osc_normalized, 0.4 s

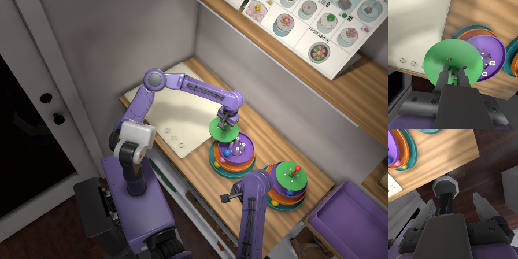R 371 -206 366, 0 0 -100, 0 -100 0, 94. L 545 187 218, 0 0 -100, 40 -92 0, 24. Base. Camera 5 -383 1367, 29 45 -84, 90 -43 8

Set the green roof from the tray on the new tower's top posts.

[0.000, 0.000, 0.000, 0.000, 0.000, 0.000, -1.00, 0.182, -0.346, 0.049, -0.007, 0.000, 0.182, 0.99, 0.000, 0.000, 0.000]
